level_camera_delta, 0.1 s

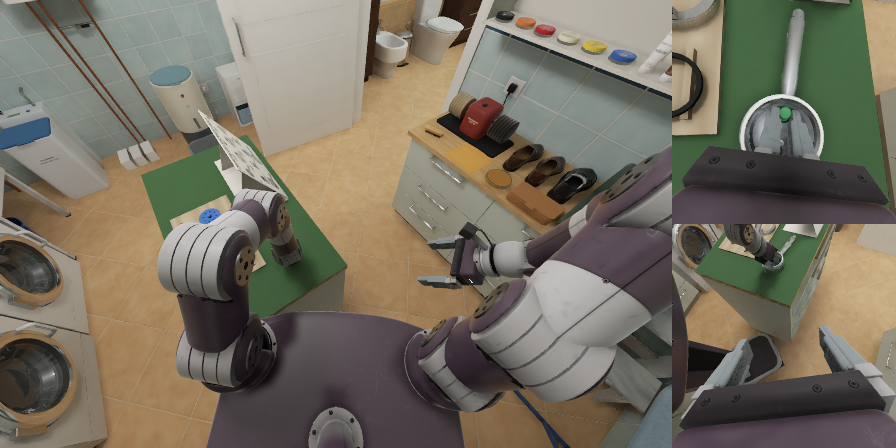R 234 575 265, -61 73 30, 40 -5 92, 94. L -195 840 450, -25 81 53, 91 1 41, 15. Base. Camera 867, 0 83 55, 100 0 0

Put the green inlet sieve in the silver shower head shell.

R500500500 L500505500500500500485 B500500500
